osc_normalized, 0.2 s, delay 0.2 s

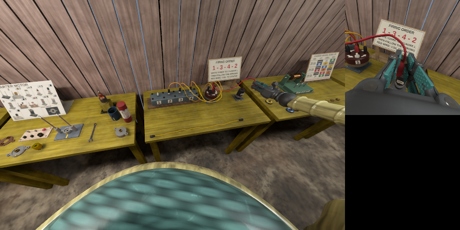R 968 -507 1014, 84 52 -14, 52 -85 -4, 16. Base. Camera 126 10 1548, 63 10 -77, 16 -99 0

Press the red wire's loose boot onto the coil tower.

[0.174, 0.063, -0.074, 0.018, -0.062, 0.028, 1.00, 0.000, 0.000, 0.000]
